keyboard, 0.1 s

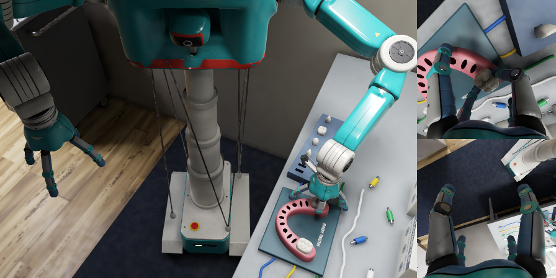R -309 583 444, 0 100 0, 100 0 -5, 126, tips 0 -73 123, 72 0 123, 0 72 123, -72 0 123. L 283 930 542, 0 100 0, 26 0 96, 29, tips 0 21 122, 76 0 122, 0 -21 122, -75 0 122. Base. Camera 988, -3 76 65, 100 3 0

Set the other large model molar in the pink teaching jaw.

L> thumb 0 3 1 middle 0 -5 1
